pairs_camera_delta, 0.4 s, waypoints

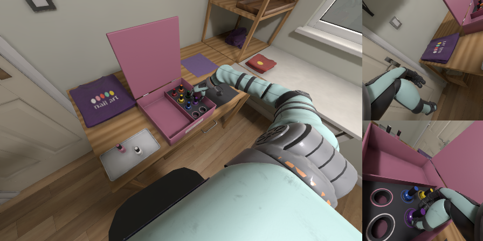R 89 -126 708, -7 56 83, -98 -18 4, 26, tips 13 20 105, 18 59 106, 3 59 105. L -532 112 305, -6 54 84, 28 82 -50, 46, tips 13 -9 105, 17 -69 106, 4 -68 106. Base. Head -32 52. Camera 591, 6 -54 -84

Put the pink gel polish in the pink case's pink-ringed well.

R: position x=-2 y=-24 z=-43 grip=+2 thumb thumb_x=+0 thumb_y=+0 thumb_z=+0 index index_x=+0 index_y=+0 index_z=+0 middle middle_x=+0 middle_y=+1 middle_z=+0 | L: grip=-1 thumb thumb_x=-1 thumb_y=+0 thumb_z=+0 index index_x=+0 index_y=+0 index_z=+0 middle middle_x=+0 middle_y=+0 middle_z=+0
